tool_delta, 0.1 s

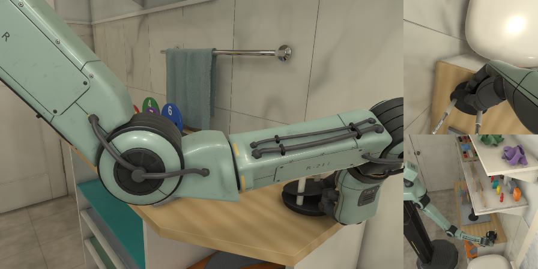R 278 285 542, -17 33 93, 25 93 -28, 0, tips 20 48 148, 30 65 149, 7 64 149, -14 52 67. Base. Camera 345, 0 29 96, 100 -1 0

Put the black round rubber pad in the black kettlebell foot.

R499501505484499502501t500502499i499499500m500499500r500499500 B500500500
